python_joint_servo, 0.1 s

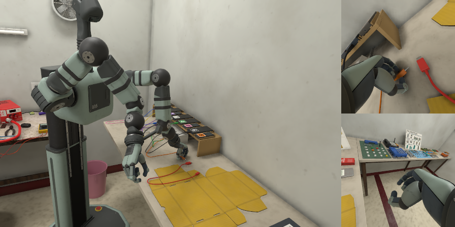R joints 135 2 25 113 62 0 99, 525 -263 202, 49 -1 -87, 0 -100 1, 11, tips 14 23 91, 15 56 92, 5 36 62, -8 34 55. L joints 108 -8 11 101 43 4 85, 482 248 0, 12 -4 -99, -28 -96 1, 11, tips 14 -23 91, 15 -56 92, 5 -37 62, -8 -34 55. Torso joints 753. Base. Camera 824 -790 647, -36 87 -33, 91 41 8
right.servo_j([2.364, 0.043, 0.432, 1.975, 1.075, 0.000, 1.725])
right.gripper.move(0.011)
right.move_thumb(0.014, 0.023, 0.091)
right.move_index(0.015, 0.056, 0.092)
right.move_middle(0.005, 0.036, 0.062)
right.move_ring(-0.008, 0.034, 0.055)
left.servo_j([1.885, -0.148, 0.185, 1.765, 0.757, 0.068, 1.490])
left.gripper.move(0.011)
left.move_thumb(0.014, -0.023, 0.091)
left.move_index(0.015, -0.056, 0.092)
left.move_middle(0.005, -0.037, 0.062)
left.move_ring(-0.008, -0.034, 0.055)
torso.move(0.753)
base.move(0.000, 0.000, 0.000)

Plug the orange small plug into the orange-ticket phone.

left.gripper.move(0.012)
